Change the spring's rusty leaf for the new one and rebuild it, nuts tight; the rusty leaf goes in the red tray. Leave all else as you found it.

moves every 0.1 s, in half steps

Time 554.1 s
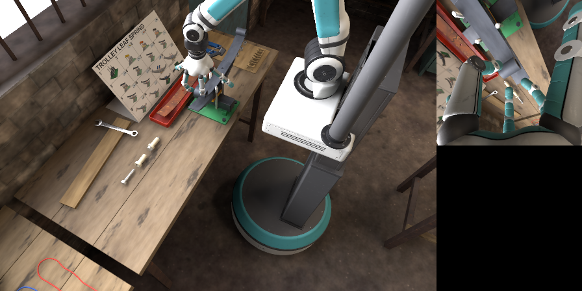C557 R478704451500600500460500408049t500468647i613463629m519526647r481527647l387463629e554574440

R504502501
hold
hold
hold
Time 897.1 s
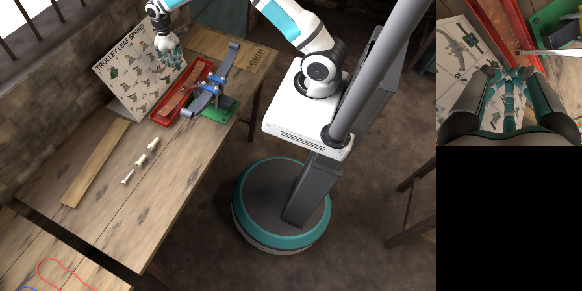C557 R444727508510599492460497408013t500485647i514495647m508512647r492512647l486495647e514610471

hold
hold
hold
R506498504501502502500
R508498506501504502500
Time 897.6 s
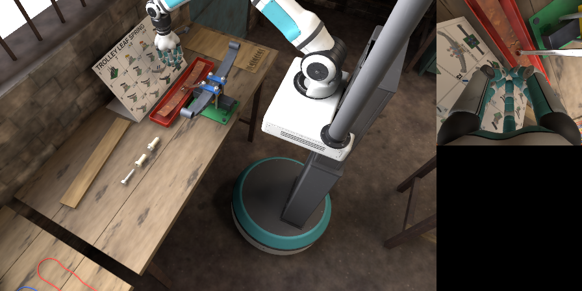C557 R444726509509599492459497409013t500485647i514495647m508512647r492512647l486495647e514610472

R508498504500504500500
hold
hold
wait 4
Rt500494499i505499500m503504500r497504500l496499500
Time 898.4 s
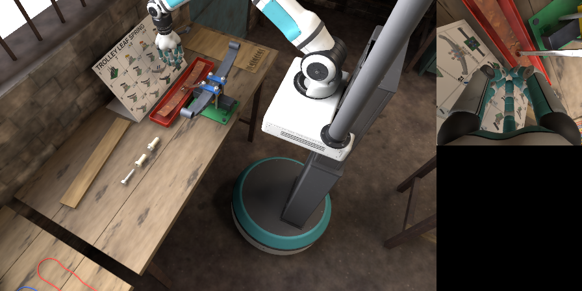C557 R445726509509599492457497410013t500485647i514495647m508512647r492512647l486495647e515609472

hold
Rt500493500l496499500
Rt500494501i504499500m503504500r497504500l496498500
Ri504498500m503504500r497504500l496498500
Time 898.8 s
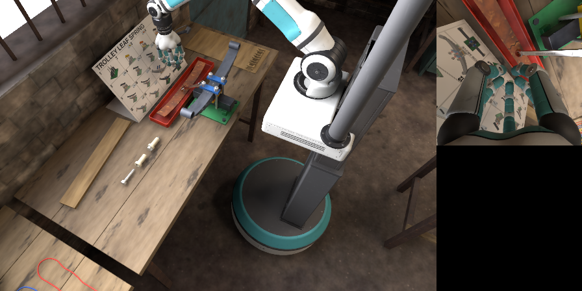C557 R445726509509599492457497410025t500478647i519494647m511515647r489516647l482494646e515609472

Rt500498500i505498500m503504500r497504500l495498500
hold
hold
Ri501500500
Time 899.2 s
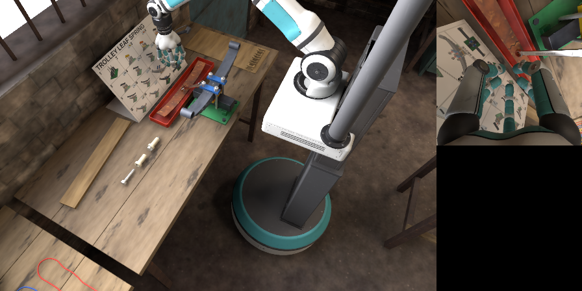C557 R445726509509599492457497410032t500476647i523492647m514519647r486520647l477492647e515609472

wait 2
Rt500506500i502499500m502502500r502496500l504502500
hold
Rm501502500r503496500l504502500
Ri501500500r502497500l504501500
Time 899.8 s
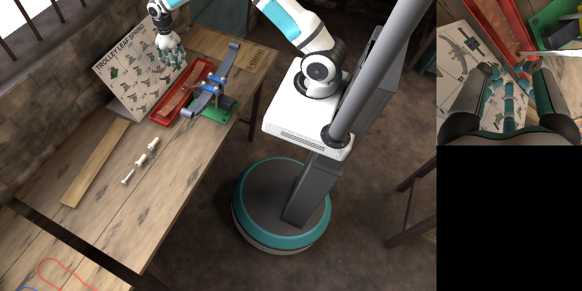C557 R445726509509599492457497410027t500481647i525492647m515521647r488516647l481494647e515609472

Rl504501500
hold
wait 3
Rt500503500i497501500m498497500r502497500l502501500
Rt500504500i493502500m496494500
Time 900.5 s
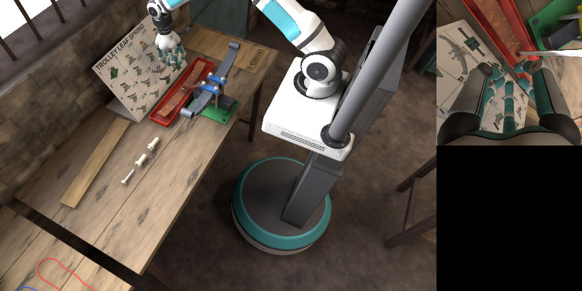C557 R445726509509599492457497410025t500482647i525492647m515521647r489514647l484495647e515609472

Ri490503500m494492500
Rt500502499i498501499m499498499r502497498l503501499
Rt500505497i495502496m497495496r505493496l507502496
Rt500500501i498501500m499498500r501500500l500499500
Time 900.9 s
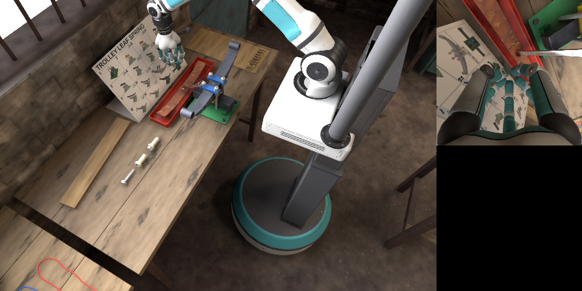C557 R445726509509599492457497410014t500486646i518494645m511515645r492510646l488496646e515609472

Rt500499501r499501501l498499501
hold
Rt500500499r499500500l500501500
Rt500499500i497501500m498498500r499501500l499500500
hold
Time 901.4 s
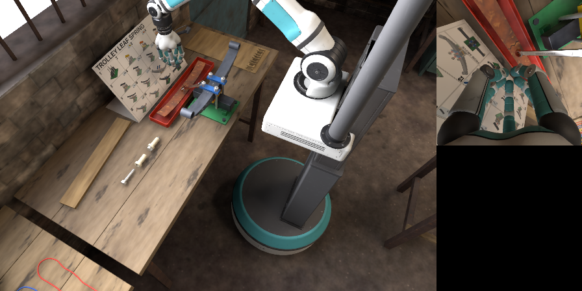C557 R445726509509599492457497410014t500486646i516495647m510513647r492511646l487496646e515609472

Rt500500501
hold
hold
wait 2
R508484497
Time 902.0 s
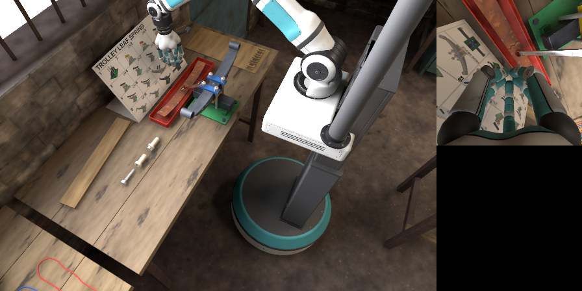C557 R445726509509599492457497410013t500486647i514496647m508512647r491512646l486496646e515609472

R515468495
R526452485500502500500
R540444474501504497500
R553450459500508494500
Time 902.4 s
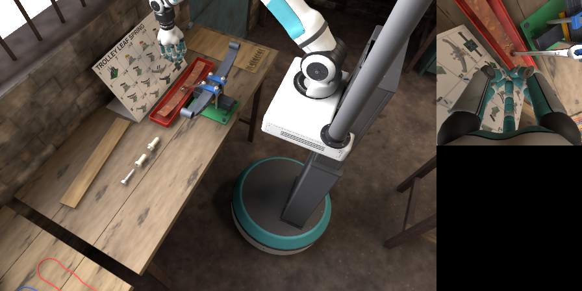C557 R450717506509599493456498410013t500486647i514496647m508512647r491512646l486495646e520601468

R563462449501510489500
R569474441500512487500
R571482436500514487500
R574484437500516487500
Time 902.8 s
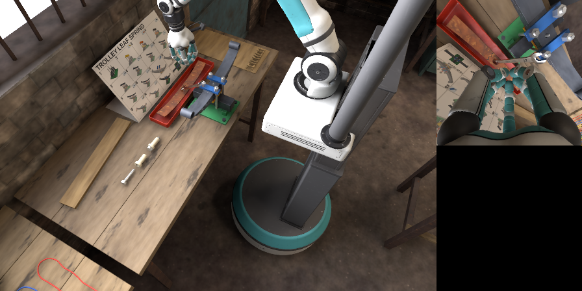C557 R465711493517598492447502415013t500486647i514496647m508512647r491512646l486495646e529590461

R574484437500516487500
R569488441500514487500
R560490448498512488500
R546490461499508490500
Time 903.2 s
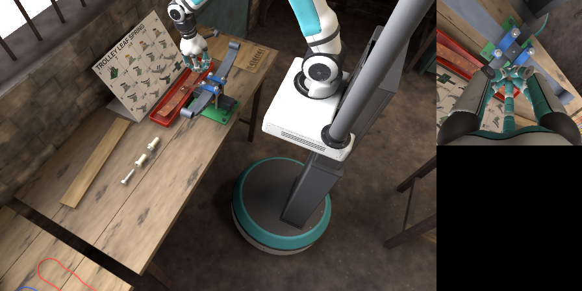C557 R479709480524597490439507421013t500486647i514496647m508512647r491512646l486495646e536583455

R530494475498506494500
R515496489
hold
hold
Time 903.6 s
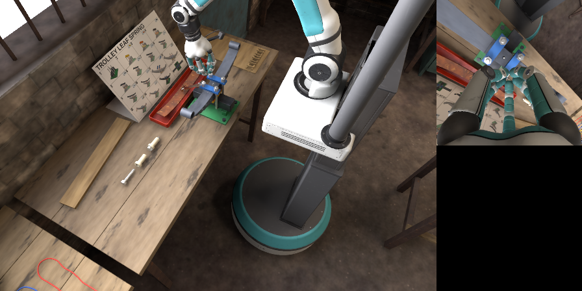C557 R483708476526596489437508423013t500486647i514496647m508512647r491512646l486495646e538582453

hold
B503500500
B511500500
B522500500
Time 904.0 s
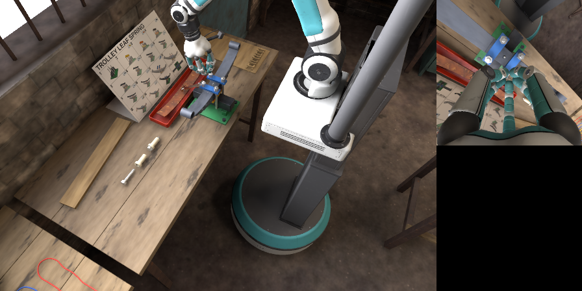C557 R482707477526596489437508423013t500486647i514496647m508512647r491512646l486495646e536582454

B533499500
B539499500
B540499500
B537499500
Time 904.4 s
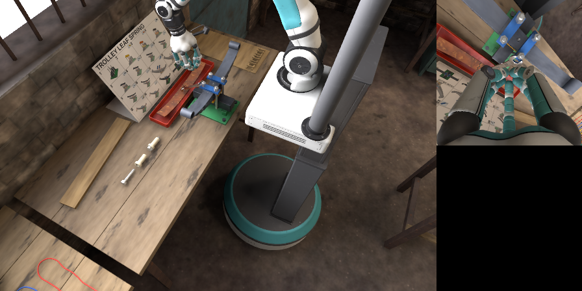C557 R467708485526596488437508423013t500486647i514496647m508512647r491512646l486495646e522582461

B531499500
B521499500
B509499500
hold
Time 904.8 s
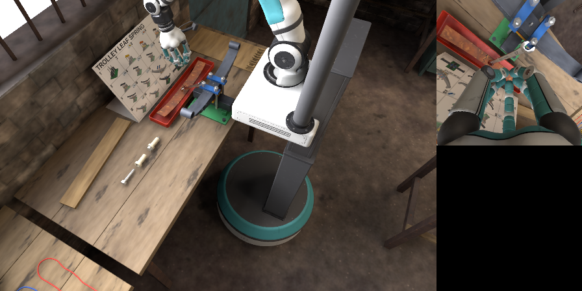C557 R458708489527596488437508423013t500486647i514496647m508512647r491512646l486495646e514581466

hold
hold
hold
hold
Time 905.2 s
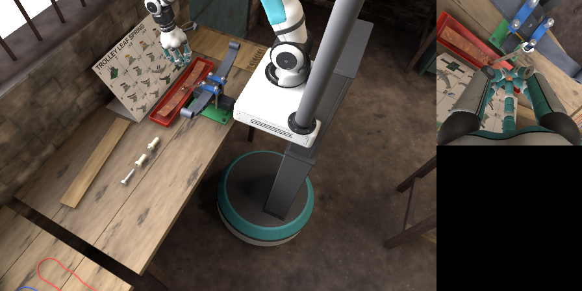C557 R459708489526596489437508423013t500486647i514496647m508512647r491512646l486495646e514582466

hold
hold
Rt500496500i503499500m502502500r498503500l497499500
hold
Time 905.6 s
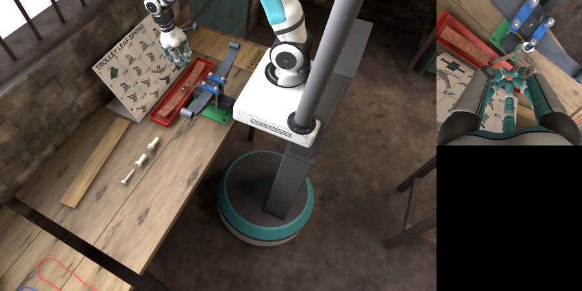C557 R459708489526596489437508423014t500485647i514496647m509512647r491512646l485495646e514582466

Ri506498503m502502500l494498503
Rt500496500i506498503m502502500r498502500l494498503
Rt500496500i506498503m502502500r498502500l494498503
Rt500496499i507498502m502503500r498503500l493498502
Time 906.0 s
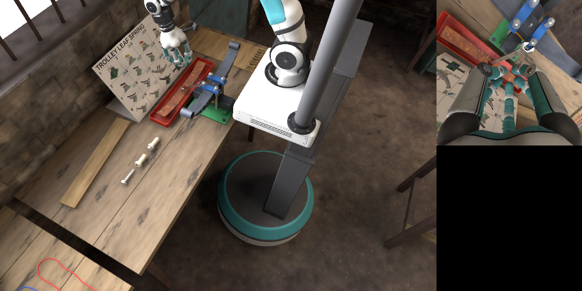C557 R459708489526596489437508423022t500480647i520494649m511514646r489515646l479493649e514582466

Rt500496499i507498502l493498502
Rt500495500i507498502m501503500r499503500l493498502
Ri507498502m502503500r498503500l493498502
Ri507498502l493498502
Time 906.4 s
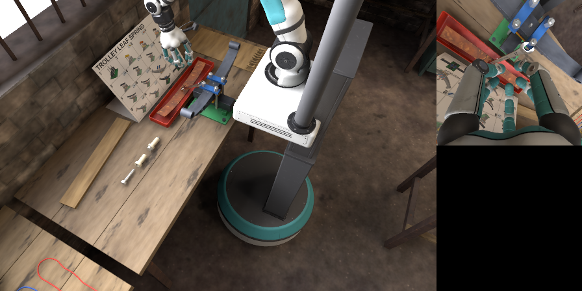C557 R459708489526596489437508423030t500474647i528491652m512517646r487518646l471491651e514582466

Ri507497502m502502500r497503501l493497502
Ri507497501m502503500l493497501
Ri507497501l493497501
Ri507498501l493498501
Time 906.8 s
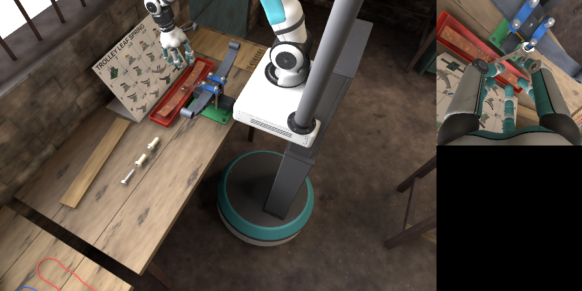C557 R459708489526596489437508423036t500474647i536488653m515520646r485521647l463488653e514582466

R503498503i507498501l493498501
Ri507498501l493498501
Ri507498501l493498501
Ri507498500l493498500
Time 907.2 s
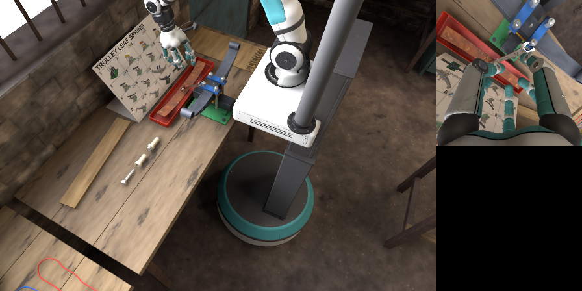C557 R459708489526596489437508423036t500474647i544486655m515521646r484521647l455485654e514582466

Rt500501499i507498500l493498500
Ri507498500l493498500
Rt500502499i503499499l497499499
Ri507498500l493498500
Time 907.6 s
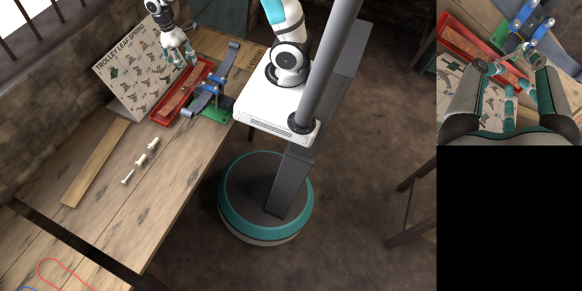C557 R459708489526596489437508423035t500475646i551483655m515521646r484521647l448483654e514582466

Rt500499500i507498500l493498500
Rt500498501i507498500l493498500
Ri507497499l493497499
Ri507497499l493497499
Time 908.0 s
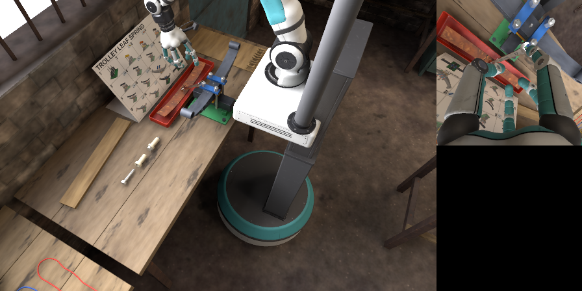C557 R459708489526596489437508423036t500474646i559481654m515521646r484521647l441481654e514582466

Ri507497499l493497499
Ri507498499l493498499
Ri507498499l493498499
Ri507498499l493498499
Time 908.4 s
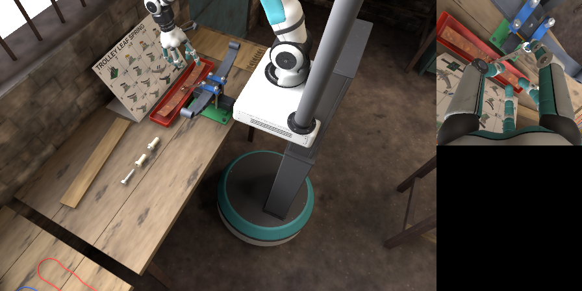C557 R459708489526596489437508423036t500473647i567478653m515521646r484521647l432478653e514582466

Ri507498498l493498498
Ri507498498l493498498
Ri507498498l493498498
Rl495498498
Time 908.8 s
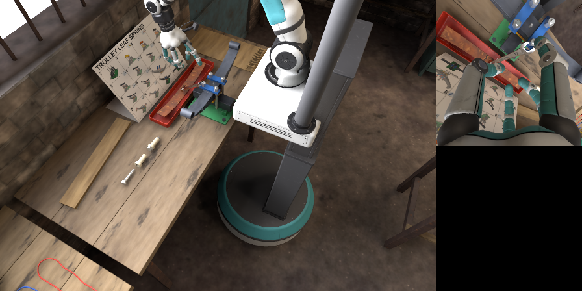C557 R459708489526596489437508423036t500473647i575476651m515521646r484521647l424475651e514582466

Ri506498498l494498498
Ri507498497l493498497
Ri507498497l493498497
Ri507498497l493498497
